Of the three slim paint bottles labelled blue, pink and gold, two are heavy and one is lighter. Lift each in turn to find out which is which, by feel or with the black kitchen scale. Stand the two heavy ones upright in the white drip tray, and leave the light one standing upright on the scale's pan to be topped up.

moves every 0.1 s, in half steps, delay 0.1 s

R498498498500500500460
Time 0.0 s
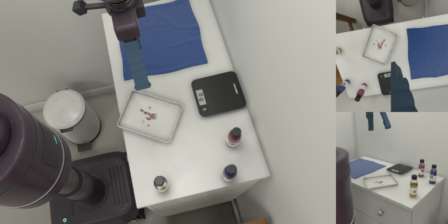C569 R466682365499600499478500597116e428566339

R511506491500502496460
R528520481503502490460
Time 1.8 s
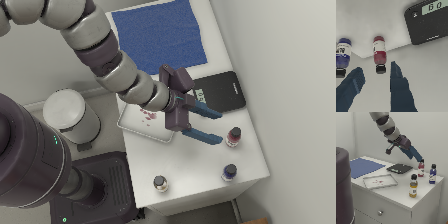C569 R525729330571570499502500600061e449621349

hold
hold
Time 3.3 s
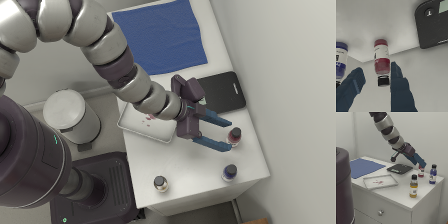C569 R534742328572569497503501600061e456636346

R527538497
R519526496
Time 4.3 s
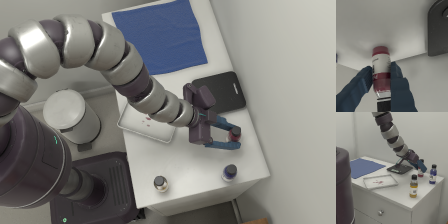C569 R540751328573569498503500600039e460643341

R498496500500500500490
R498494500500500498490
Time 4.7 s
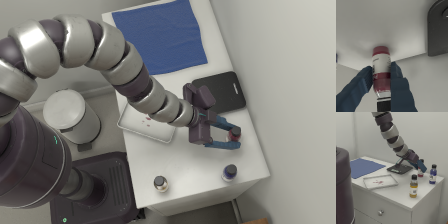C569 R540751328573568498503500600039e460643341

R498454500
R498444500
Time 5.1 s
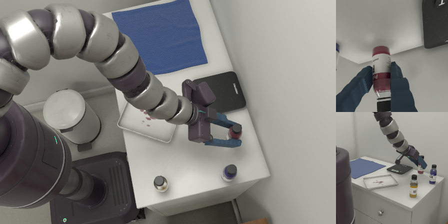C569 R540741328573568498503500600039e458634343

R498496500500500500500
hold
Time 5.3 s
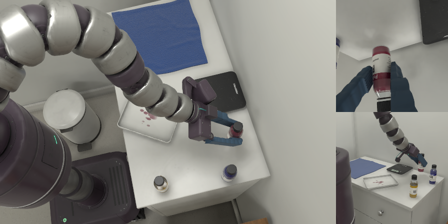C569 R540741328573568498503500600039e458634343

hold
hold
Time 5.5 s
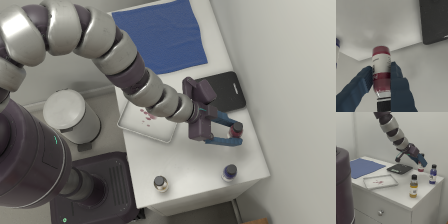C569 R540741328573569498503500600039e458634343

hold
R498496500
hold
R498494500
hold
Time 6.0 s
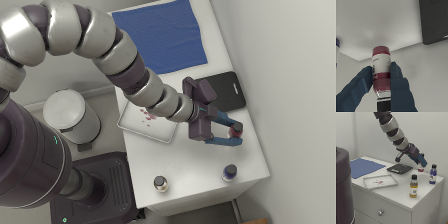C569 R540741328573569498503500600039e458634343

hold
hold
R495476526
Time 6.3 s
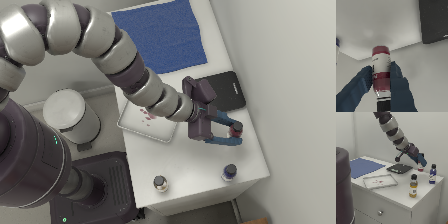C569 R540741328573569498503500600039e458634343

R490458553
R486462581e464476564
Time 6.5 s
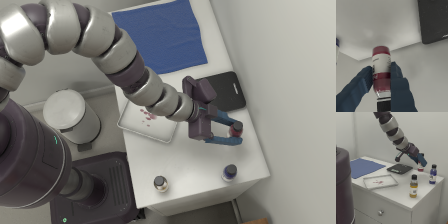C569 R540739330573568499503499600039e457633345

R486474599
R487486611e453510571
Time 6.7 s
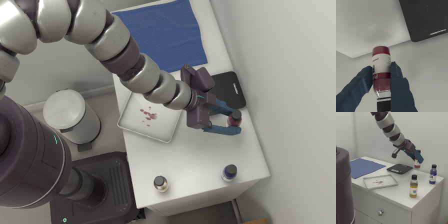C569 R538735338573569498503500600039e453630351

R484494613502496498500e471510559
R485506605e494502550
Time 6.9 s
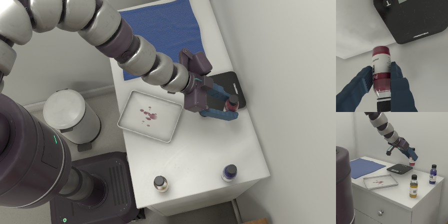C569 R537734353573568497503501600039e445631363

R489518595e515508542
R489534571500498502500
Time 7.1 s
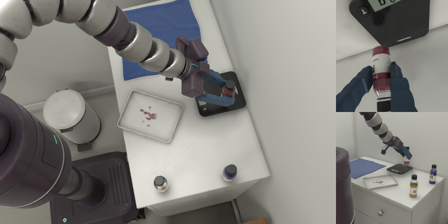C569 R535736364573568498503500600039e447632368

R493542545
R496540520
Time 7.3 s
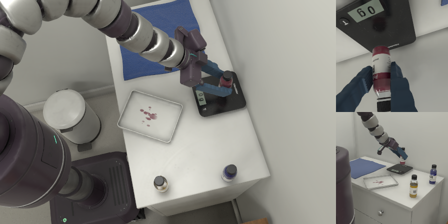C569 R535740371573569498503501600039e449635371

R497528506
R500510498
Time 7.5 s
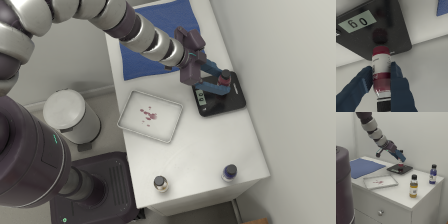C569 R534745373573569498502501600039e450637371

hold
hold
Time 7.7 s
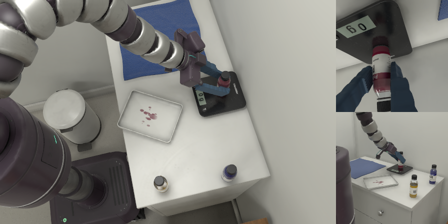C569 R534746373573569499502500600039e450639370

hold
hold
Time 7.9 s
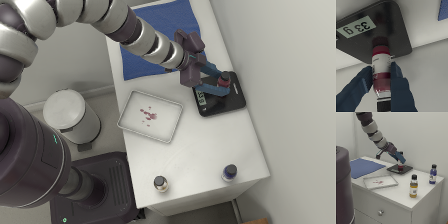C569 R534746373573569499501500600039e450639370

hold
hold
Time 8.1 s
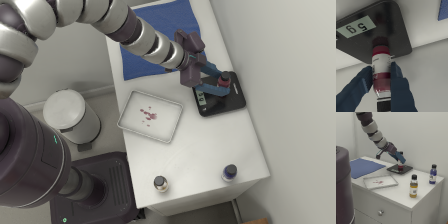C569 R534746373573569499501500600039e450639370

R500494496
hold
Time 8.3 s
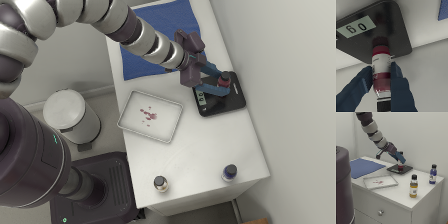C569 R534746373573569499501500600039e450639370

R498496498
hold
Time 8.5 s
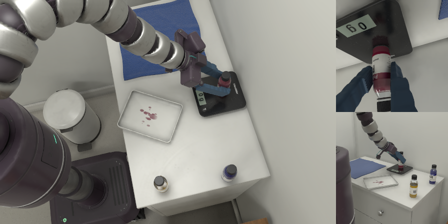C569 R535746373573569499502500600039e451638370

R498496498500500500523
R498496500
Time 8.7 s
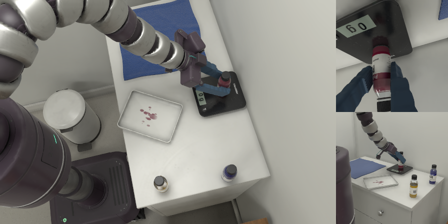C569 R535746373573569499502500600039e451639370

R498496502
hold
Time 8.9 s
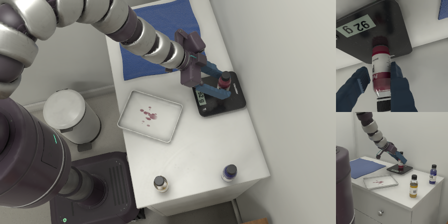C569 R535746373573569499501500600062e451638370

hold
hold
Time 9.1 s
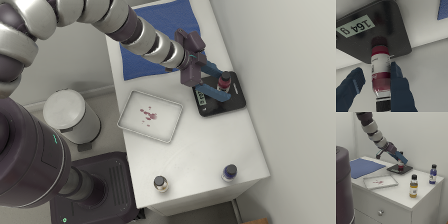C569 R535746373573569499501500600062e451638370

hold
hold
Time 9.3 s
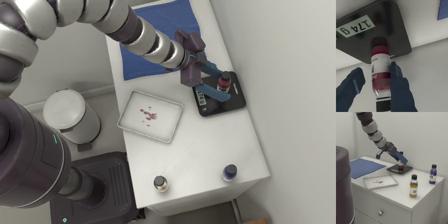C569 R535746373573569499501500600062e451638370

R498496498500500498460
R498496498500500498460
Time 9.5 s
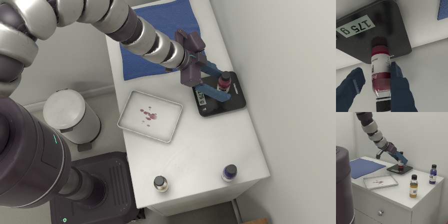C569 R535746373573569499502500600062e451638370

R498496498500500500460
R498496498500500500460
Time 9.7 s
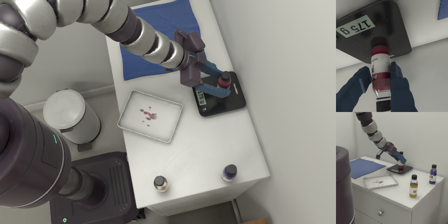C569 R535746373573568499502500600039e451639371

R498496500500500500490
R498496500502500500490
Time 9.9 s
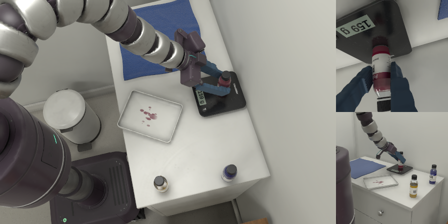C569 R535746373573568499502500600039e451639371

R498490498502500500490
R498476498
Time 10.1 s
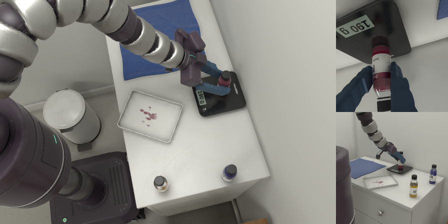C569 R535746373573569499502500600039e451639370

R498458498
R498446498
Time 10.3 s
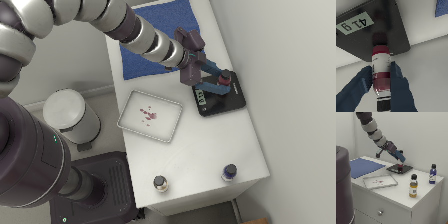C569 R535742374573568500501499600039e449635371

R497452496
R495476495
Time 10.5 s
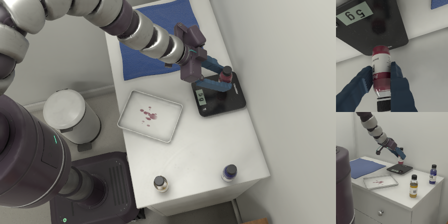C569 R535737374573568500501499600039e448633371

hold
hold
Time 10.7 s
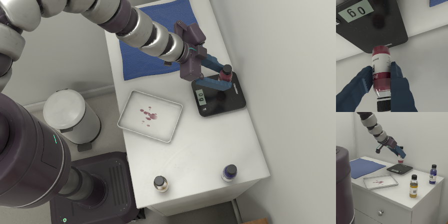C569 R535736373573569499501499600039e447630371

hold
R466490482500506500500
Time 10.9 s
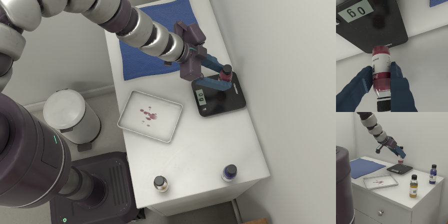C569 R535736373573568499502500600039e448630371

R434484466500512500500
R415482453498516500500
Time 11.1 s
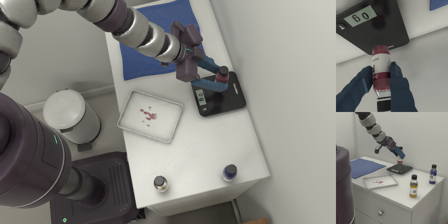C569 R528735370573568497505499600039e440629374

R402490446498522502500e412496544
R398492443498526500500
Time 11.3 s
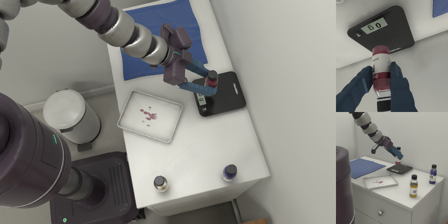C569 R518734365572569493512498599039e430629378

R395496439496526500500
R391504436496528502500
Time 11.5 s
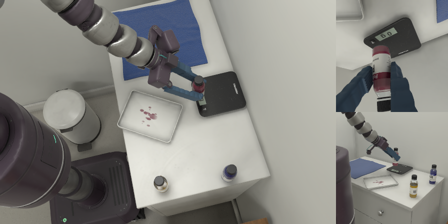C569 R511733362572568488518498598039e425629380

R391510436498528500500
R401522438498526500500
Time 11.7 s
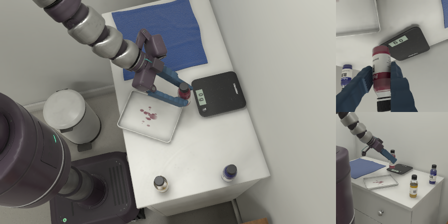C569 R496734355570569481528498596039e414630386

R414536441496524502500
R439548456496518502500
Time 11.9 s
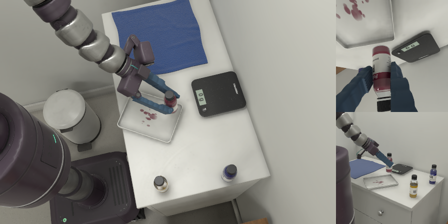C569 R487738349568568474536499593039e410634389

R461554475498510502500e504548515
R479548487500506502500
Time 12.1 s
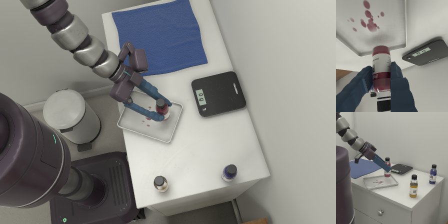C569 R484743346568568471540500592039e408637390

R491534495
R494516497
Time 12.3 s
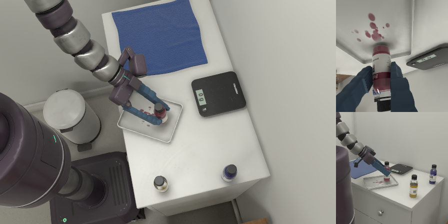C569 R482748346567568469542500591039e411642391

hold
hold
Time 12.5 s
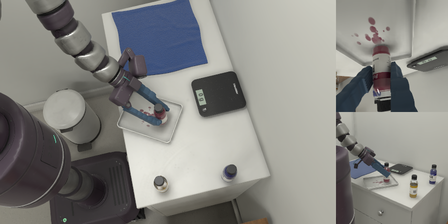C569 R482749346567568469541501591039e411643391

R498502500502500500523
R500502502
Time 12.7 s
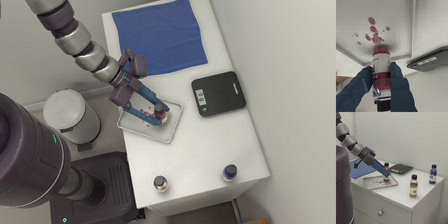C569 R482749346567568469541501591039e411643391

hold
hold
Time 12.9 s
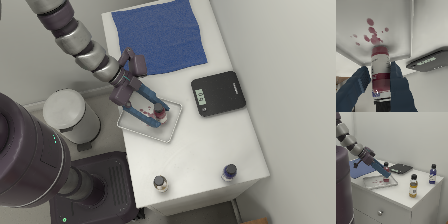C569 R482750346567568470541500591058e412643391

hold
hold
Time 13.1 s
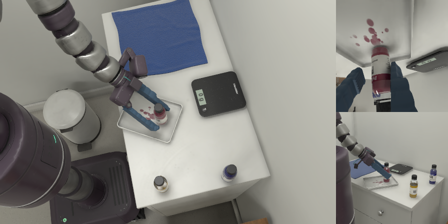C569 R482750346567568470541500591062e412643391

hold
hold
R496472500
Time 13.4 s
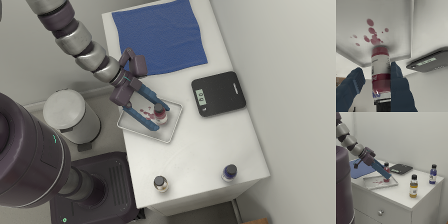C569 R482750346567568470541500591062e412643391

R494442503
R491418505
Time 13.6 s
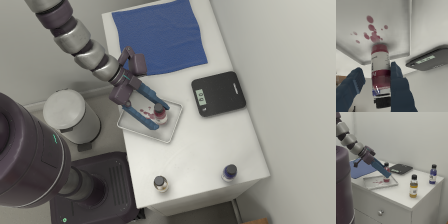C569 R482746347567568470541500591062e410641391

R498404504500500500500
R516412486500498500500
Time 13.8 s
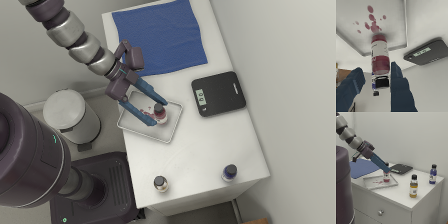C569 R481737348567569471541500591062e407634391

R537430458498498500500
R558458433498498498500
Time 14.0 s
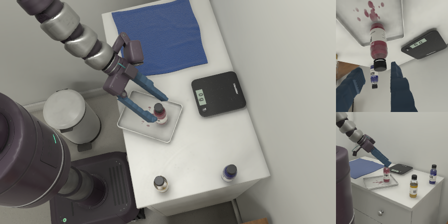C569 R485727344566569472539500592062e408621385

R568482422498496498500
R570496420500494498500
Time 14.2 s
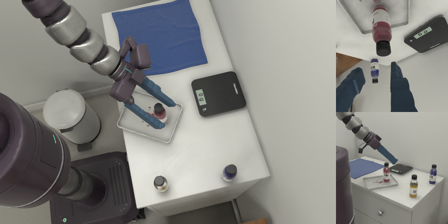C569 R492725336566569472538501592062e420618377

R572500420500494498500
R572504422500494496500
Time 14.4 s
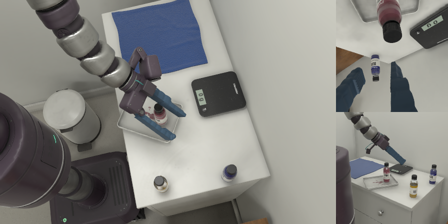C569 R499726328567570474536501593062e431617368

R574504422500494496500e593502400
R568506422
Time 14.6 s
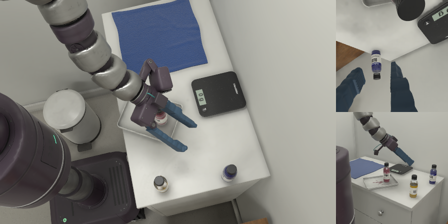C569 R507727320567570475534501594062e441617358

R568506420500496498500
R559506429500494498500
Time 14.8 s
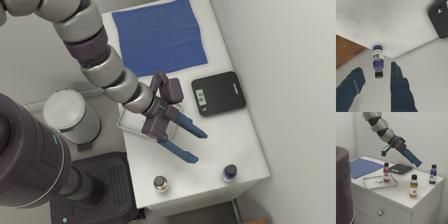C569 R513728313567570475534501594062e445618353

R549504443
R528500469
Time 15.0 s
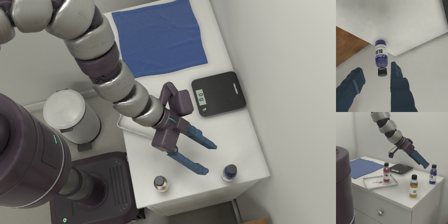C569 R520730305568570477532501595062e454619340

hold
hold
